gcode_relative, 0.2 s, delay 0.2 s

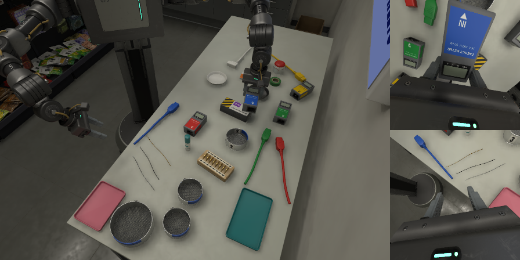R 605 -158 178, -11 58 -81, 98 18 0, 58. L 532 506 165, 0 0 -100, -49 -87 0, 60. Base. Camera 1291 63 944, -61 14 -78, 23 97 0

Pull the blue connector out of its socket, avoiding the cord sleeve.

T2 G91 G1 X0.0 Y0.0 Z0.0 A0.0 B0.0 C0.0 S49.9
M100 (base) 35.3 -1.7 -5.8
